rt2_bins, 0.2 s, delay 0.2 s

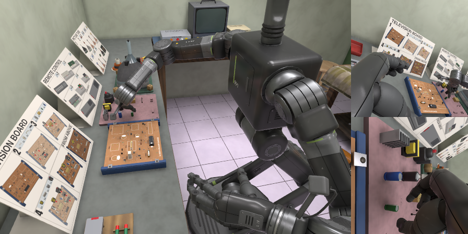R 505 -294 50, -42 -41 -81, 71 -71 0, 19, tips 16 23 124, 15 70 126, 6 43 75, -10 40 66, -21 39 60. L 277 352 281, 9 -96 -27, -99 -8 -7, 96, tips 15 12 123, 21 -106 124, 4 -106 125, -13 -107 122, -28 -104 102. Base. Camera 414 658 685, -11 -79 -60, -99 15 -1

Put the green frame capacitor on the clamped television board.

0 128 128 121 128 128 126 235 128 130 128 128 124 128 128 128 128 128 128 128 128 128 128 128 128 128 128 128 128 0 128 128 128 128 128 128 128 128 128 128 128 128 128 128 128 128 128 128
